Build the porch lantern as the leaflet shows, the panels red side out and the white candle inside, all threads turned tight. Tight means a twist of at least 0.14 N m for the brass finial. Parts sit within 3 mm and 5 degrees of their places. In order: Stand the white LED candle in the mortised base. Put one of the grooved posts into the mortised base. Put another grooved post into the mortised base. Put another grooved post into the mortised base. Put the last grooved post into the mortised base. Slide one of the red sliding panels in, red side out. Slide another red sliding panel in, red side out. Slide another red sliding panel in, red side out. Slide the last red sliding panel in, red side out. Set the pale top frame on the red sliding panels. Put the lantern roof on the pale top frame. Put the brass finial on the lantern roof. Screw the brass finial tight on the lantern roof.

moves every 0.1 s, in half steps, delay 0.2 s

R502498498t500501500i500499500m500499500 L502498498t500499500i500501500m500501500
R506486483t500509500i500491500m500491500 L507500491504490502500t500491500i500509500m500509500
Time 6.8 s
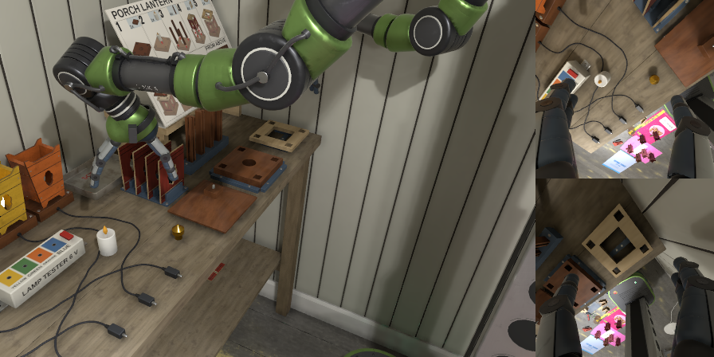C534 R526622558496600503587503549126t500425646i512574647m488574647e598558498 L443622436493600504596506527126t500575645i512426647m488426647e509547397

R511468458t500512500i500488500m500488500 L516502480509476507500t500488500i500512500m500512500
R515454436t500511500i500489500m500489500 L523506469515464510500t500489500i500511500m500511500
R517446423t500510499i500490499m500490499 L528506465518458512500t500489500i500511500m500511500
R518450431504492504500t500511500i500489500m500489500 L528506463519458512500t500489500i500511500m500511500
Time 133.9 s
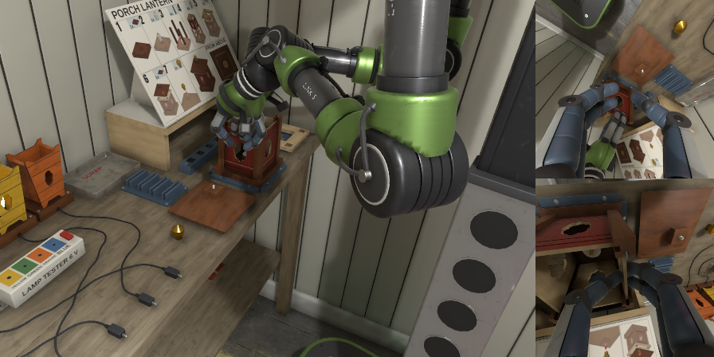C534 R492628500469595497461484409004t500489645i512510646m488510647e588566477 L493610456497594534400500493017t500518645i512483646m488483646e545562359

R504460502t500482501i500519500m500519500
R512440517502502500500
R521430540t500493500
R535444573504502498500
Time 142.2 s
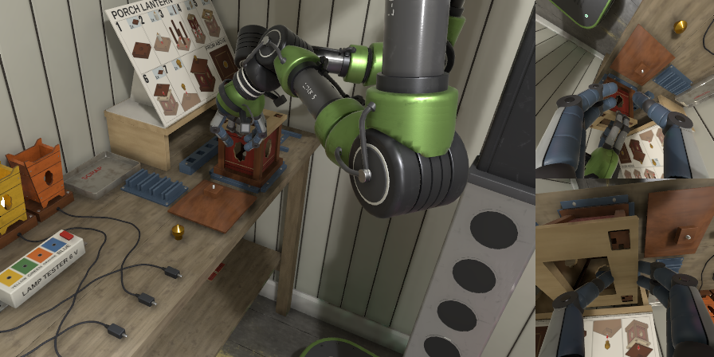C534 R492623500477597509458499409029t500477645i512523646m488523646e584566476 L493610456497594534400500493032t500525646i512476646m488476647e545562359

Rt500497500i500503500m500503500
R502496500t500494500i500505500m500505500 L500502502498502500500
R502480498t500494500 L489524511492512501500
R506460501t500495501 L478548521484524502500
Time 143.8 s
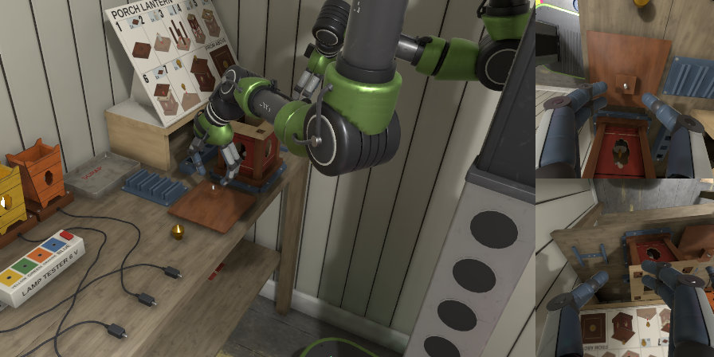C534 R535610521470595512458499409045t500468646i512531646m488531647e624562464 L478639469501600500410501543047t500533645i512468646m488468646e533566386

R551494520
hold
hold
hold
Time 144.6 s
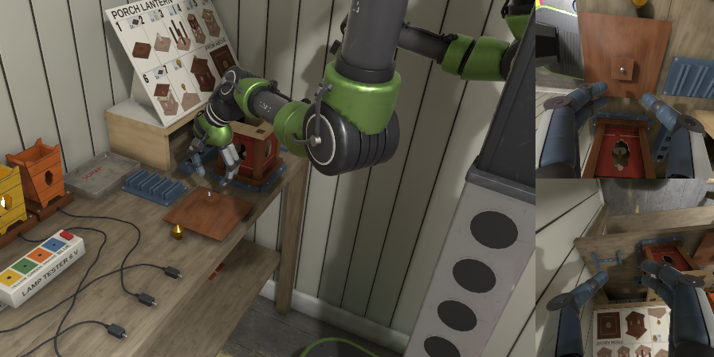C534 R545610525469594514457500410045t500468646i512531646m488531647e628558456 L478639469500600500410500543047t500533645i512468646m488468646e533567386

L490500447
L493500459
hold
hold
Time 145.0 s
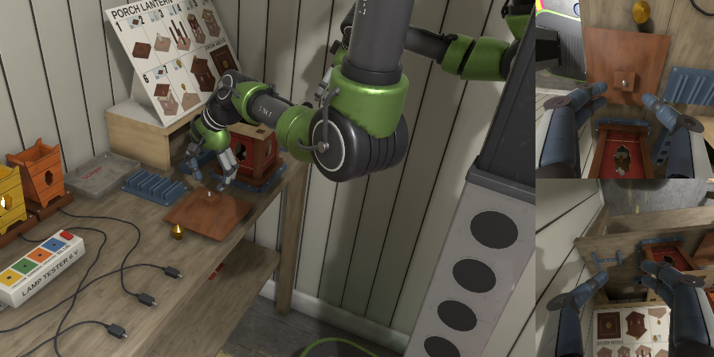C534 R545610525469594514457500410045t500468646i512531646m488531647e628558456 L477639462501600500410500543047t500533645i512468646m488468646e536566382

L500498500498500500500
hold
hold
L500522498
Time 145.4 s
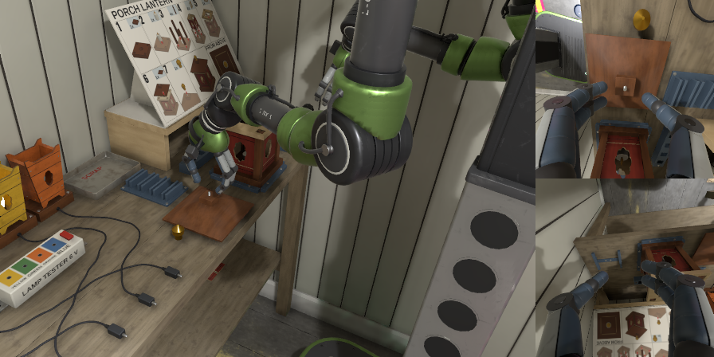C534 R545610525469594514457500410045t500468646i512531646m488531647e628558456 L476639461500600500410501543047t500533645i512468646m488468646e536566381

L500544498
L500556496
L500552498
L502534498
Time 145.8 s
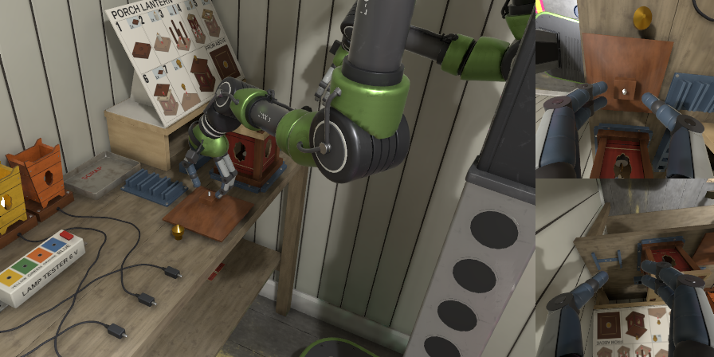C534 R545610525469594514457500410045t500468646i512531646m488531647e628558456 L476645461501600499410501543047t500533645i512468646m488468646e535567383

hold
L502504500
hold
hold
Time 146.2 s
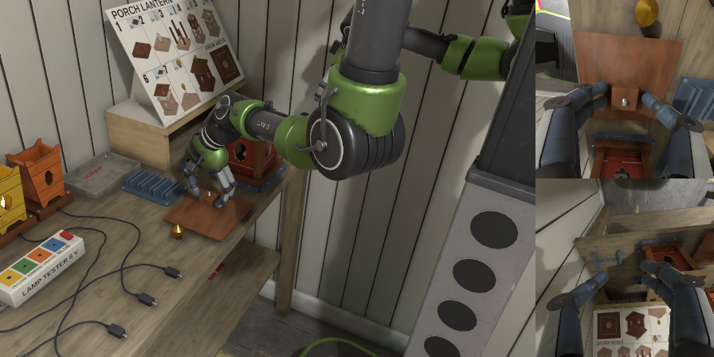C534 R545610525469594514457500410045t500468646i512531646m488531647e628558456 L476649461501600499410501543047t500533645i512468646m488468646e535567384

hold
Lt500492500i500508500m500508500
Lt500488500i500512500m500512500
Lt500488500i500512500m500512500
Lt500497499i500502500m500502500
Lt500490496i500507497m500507497
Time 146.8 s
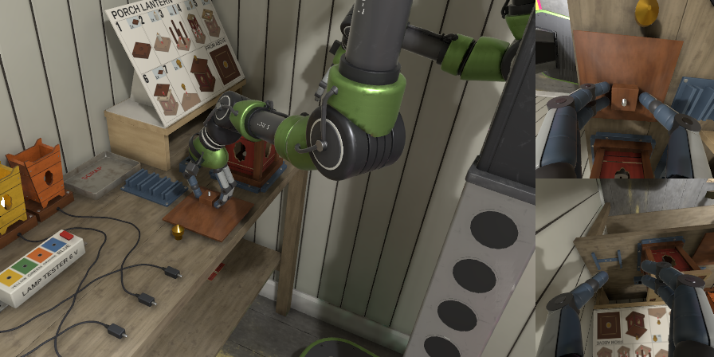C534 R545610525469594514457500410045t500468646i512531646m488531647e628558456 L476649461500600500410501543032t500525646i512476647m488476647e535567384

Lt500481492i500514495m500514495
L500494498t500478491i500517494m500517494
L500484500t500478491i500518494m500518494
L502470500
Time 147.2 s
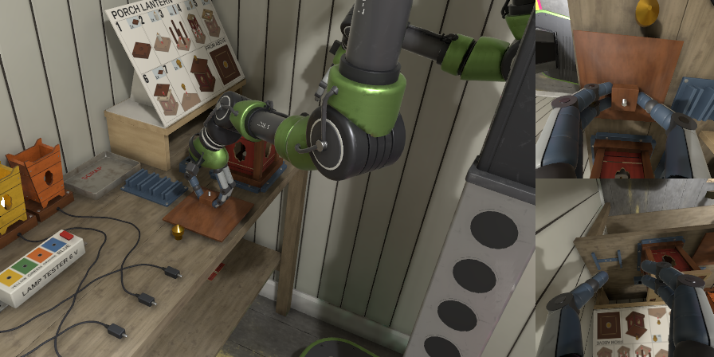C534 R545610525469594514457500410045t500468646i512531646m488531647e628558456 L476650461501600499410501543029t500523645i512477646m488477646e535567384

L502454500
L502452498
hold
hold
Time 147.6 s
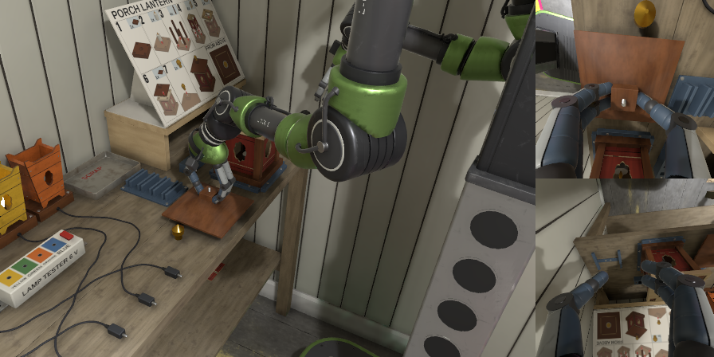C534 R545610525469594514457500410045t500468646i512531646m488531647e628558456 L476645461500600500410501543028t500522644i512477646m488477646e535566382

hold
hold
L502454504
L505410507
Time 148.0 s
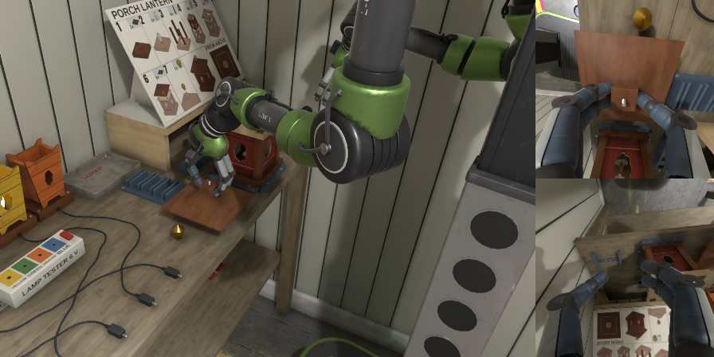C534 R545610525469594514457500410045t500468646i512531646m488531647e628558456 L476642461500600500410501543028t500522644i512477646m488477646e536566382

L508378515
L513372525
L519376540
L525384556
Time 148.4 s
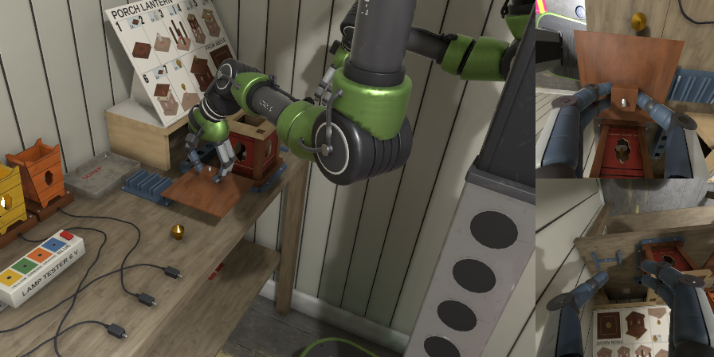C534 R545610525469594514457500410045t500468646i512531646m488531647e628558456 L477628463500600500410500543028t500522644i512477646m488477646e536566381

L531398573
L536414588500500498500
L542434602
L545454612
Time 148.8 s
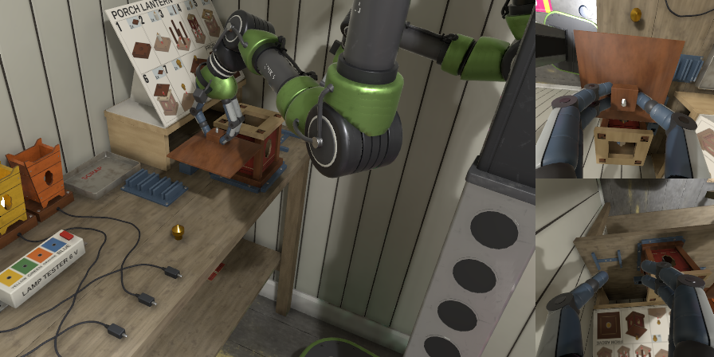C534 R545610525469594515457500410045t500468646i512531646m488531647e628558456 L481609473500600500410500543028t500522644i512477646m488477646e532566389

L548474617500500498500
L548492617
L545508612500500498500
L542520602
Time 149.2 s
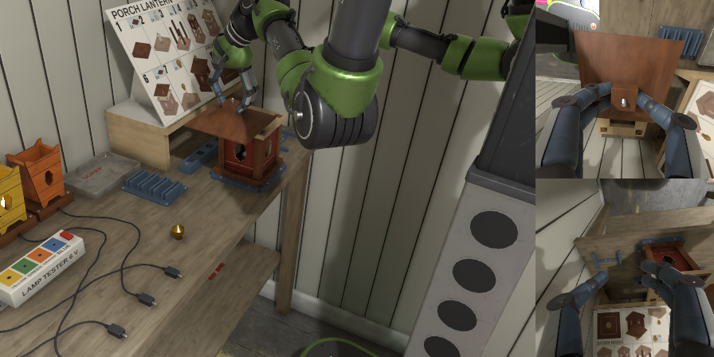C534 R545610525469594514457500410045t500468646i512531646m488531647e628558456 L489602492501600499410501543028t500522644i512477646m488477646e528564406

L536524582
L529524563
L518516536
hold
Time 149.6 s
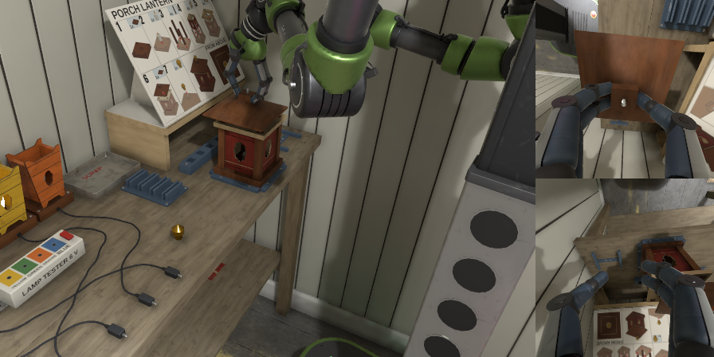C534 R545610526469594514457500410045t500468646i512531646m488531647e629558456 L496606509502600498410502543028t500522644i512477646m488477646e528560419

hold
hold
hold
Lt500480493i500519494
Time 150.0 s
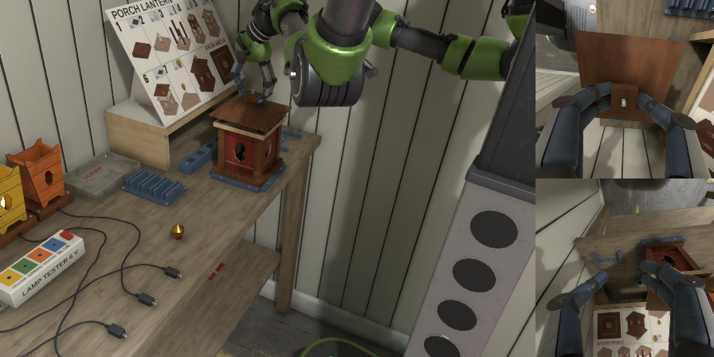C534 R545610525469594514457500410045t500468646i512531646m488531647e629558456 L497608512502600499410502543028t500522644i512477646m488477646e528559421

hold
hold
hold
hold
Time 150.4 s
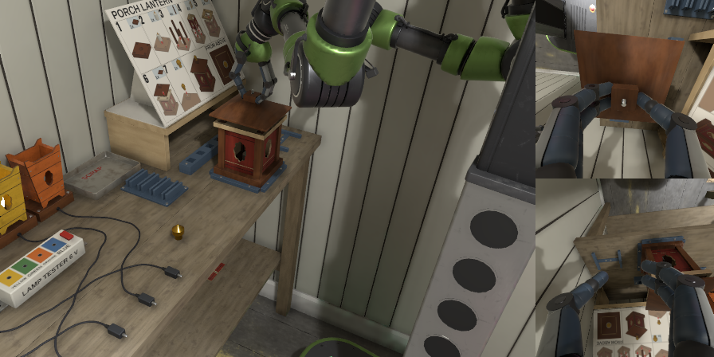C534 R545610526469594514457500410045t500468646i512531646m488531647e629558456 L497608512502600499410502543028t500522645i512477646m488477646e528559420

hold
L500496496
hold
L500496496
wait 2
L502502498500502500500
L502506498
L502512496498502500500
L502514496
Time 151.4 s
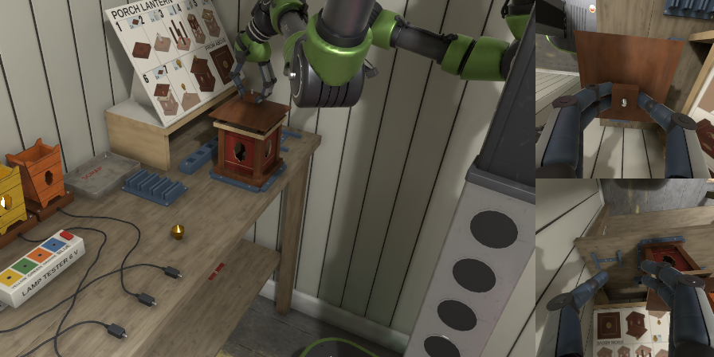C534 R545610525469594514457500410045t500468646i512531646m488531647e629558456 L497608512502600499410502543028t500523645i512477646m488477646e528559420

L502514498
L502512498
L500508498
hold
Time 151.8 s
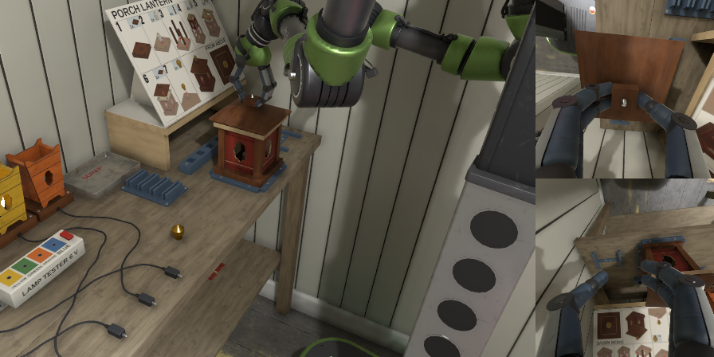C534 R545610525469594514457500410045t500468646i512531646m488531647e629558456 L497611512502600498410502544028t500523645i512477646m488477646e528559420

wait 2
Lt500484495i500514496m500514496
Lt500495499i500505499m500505499
Lt500501500i500499500m500499500
Lt500502500i500498500m500498500
Lt500503500i500497500m500497500
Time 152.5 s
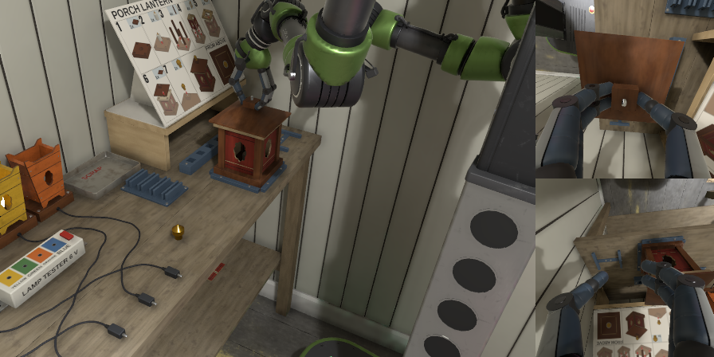C534 R546610525469594514457500410045t500468646i512531646m488531647e629558456 L497611512502600498410502544031t500524645i512476647m488476647e528559420

L502496496t500504500i500496500m500496500
L502486496t500506500i500495500m500495500
L502472498
L502452498i500497500m500497500
L502440498
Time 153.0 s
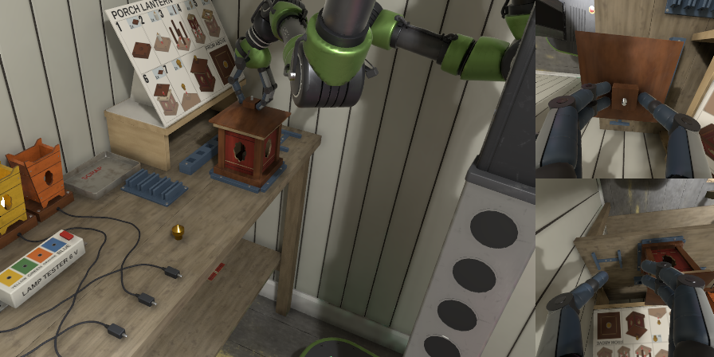C534 R545610525469594514457500410045t500468646i512531646m488531647e628558456 L497610512502600498410502544041t500530645i512471647m488471647e528559420

L502452498
hold
Lt500501500
hold
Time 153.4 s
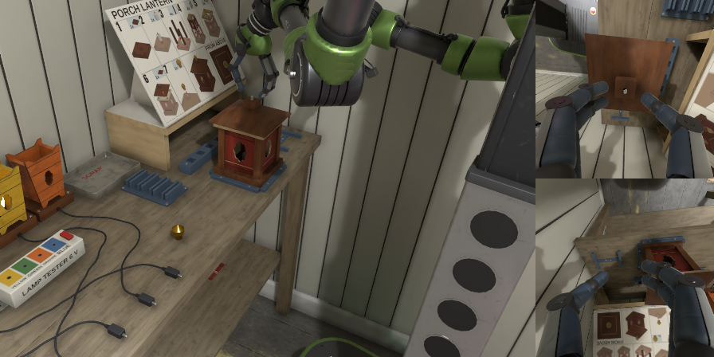C534 R545610525469594514457500410045t500468646i512531646m488531647e628558456 L497602512502600498410502544045t500531645i512469647m488469647e528559421

L500498496
hold
B496500505
B484498519
B469496536
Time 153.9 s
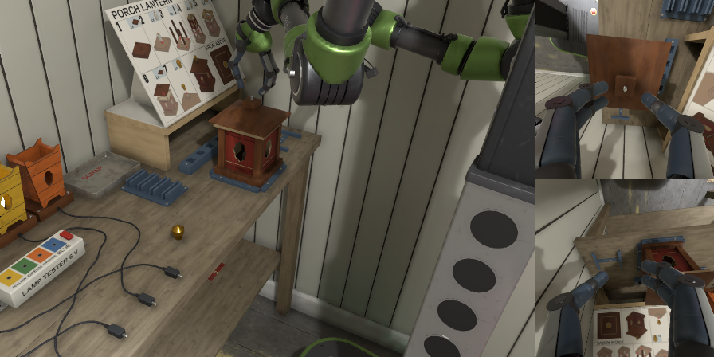C534 R545610525469594514457500410045t500468646i512531646m488531647e629558455 L497602512502600498410502544046t500532645i512469647m488469647e528559421

B460495546
B461496545
B471497533
B487499515
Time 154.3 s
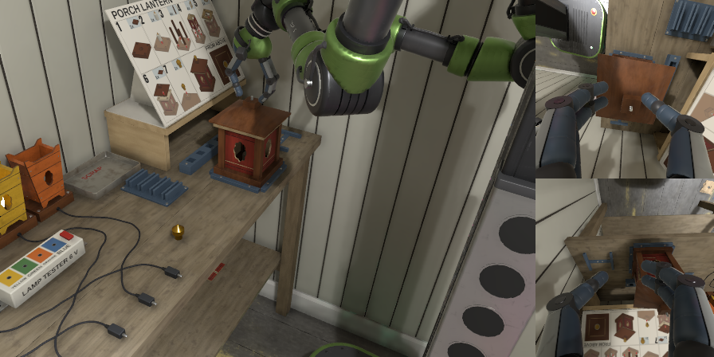C534 R546610515468594511467500406045t500468646i512531646m488531647e638558454 L500602496502600498406503534046t500532645i512469647m488469647e542559407

L483508510500500498500
hold
hold
hold
